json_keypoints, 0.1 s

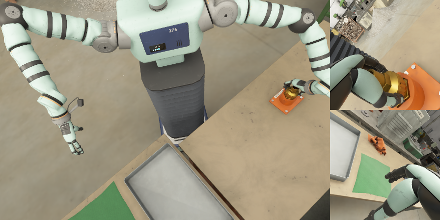R 377 -412 341, 0 0 -100, 100 0 0, 81, tips 13 -10 103, 18 89 104, 3 90 105. L 237 568 92, -1 0 -100, 87 49 -1, 47, tips 18 -9 105, 18 -68 105, 2 -70 105. Base. Camera 692 11 1112, -43 -8 -90, 15 98 -16
{"right": {"points": [376.6, -412.2, 461.4, 326.4, -412.2, 341.3, 427.0, -412.3, 341.4], "thumb": [12.6, -10.3, 103.3], "index": [17.8, 89.0, 104.3], "middle": [3.4, 89.6, 105.3]}, "left": {"points": [237.3, 568.3, 212.2, 265.8, 584.9, 92.0, 207.2, 551.6, 92.4], "thumb": [18.3, -9.0, 104.5], "index": [18.3, -68.5, 105.3], "middle": [2.4, -69.6, 105.4]}, "base": [0.0, 0.0, 0.000]}

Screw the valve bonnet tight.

{"right": {"points": [376.8, -412.5, 461.2, 326.7, -412.4, 341.2, 427.3, -412.5, 341.3]}, "left": {"points": [238.0, 566.5, 212.2, 260.4, 579.0, 92.2, 214.7, 553.9, 92.3], "thumb": [3.4, -33.2, 98.5], "index": [18.1, -52.4, 103.2], "middle": [4.4, -59.4, 103.3]}, "base": [0.1, -0.1, 0.000]}
